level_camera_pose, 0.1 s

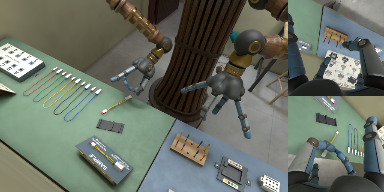R -49 677 608, -63 60 -49, -61 0 79, 14, tips 0 -16 161, 124 0 174, 0 18 162, -122 0 175. L 291 563 385, -17 94 -30, 77 32 56, 65, tips 0 42 179, 146 0 158, 0 -42 179, -145 0 158. Base. Camera 1577, 4 77 63, 100 -6 0
R488669402437560451439500579014t500500500i500500500m500500500r500500500 L573641346483594470577532556065t500500500i500500500m500500500r500500500 B500500500

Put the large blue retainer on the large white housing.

R485680400431550448439500579000t500503498i506500497m500495497 Lt500501500r499500500
